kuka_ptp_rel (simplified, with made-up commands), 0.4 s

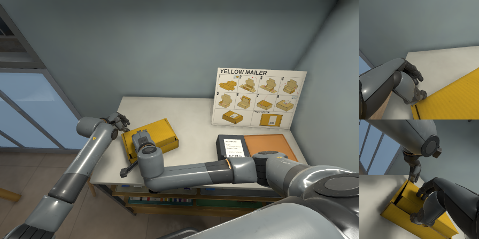R joints 28 29 -73 107 -19 -73 81, 496 34 101, 28 3 -96, 95 12 28, 48, tips 17 15 124, 27 79 125, 6 80 124, -16 80 121. L joints 24 21 -31 81 27 -47 45, 659 91 65, 2 -45 -89, -100 -5 0, 25, tips 16 -23 124, 25 -65 125, 6 -65 125, -14 -65 121. Torso joints 792. Base. Head -17 50. Camera 123 -23 692, 61 -19 -77, -29 -96 0

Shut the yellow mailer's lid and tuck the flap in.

R: PTP_REL {A1 1.86, A2 -1.14, A3 2.20, A4 0.34, A5 11.69, A6 -3.42, A7 -4.75}
R: GRIP(49.6)
R: SET_thumb({thumb_x 0.0, thumb_y -1.0, thumb_z 0.4})
L: GRIP(25.0)
L: SET_thumb({thumb_x 0.0, thumb_y -3.2, thumb_z -0.3})
